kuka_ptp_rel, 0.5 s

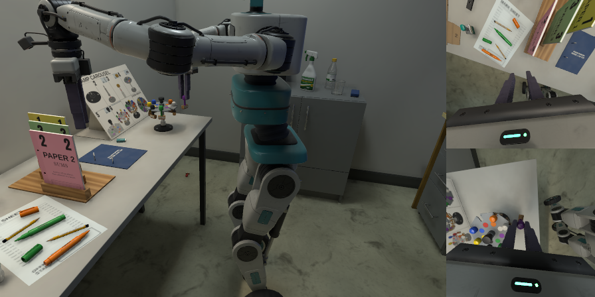R joints 94 81 -101 128 -94 84 -11, 339 -344 927, 1 -1 -100, -84 54 -1, 21. L joints 95 41 -84 72 91 -101 44, 556 290 1038, 0 0 -100, 21 -98 0, 32. Torso joints 391. Base. Camera 222 1006 1313, -5 -89 -44, -100 5 2

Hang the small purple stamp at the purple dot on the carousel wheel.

R: PTP_REL {A1 1.70, A2 -14.51, A3 -5.88, A4 -6.56, A5 -0.18, A6 -5.18, A7 13.46}
R: GRIP(12.6)
L: PTP_REL {A1 0.67, A2 0.10, A3 -0.60, A4 0.14, A5 0.53, A6 0.05, A7 0.09}
SET_torso({t1 -2.3})
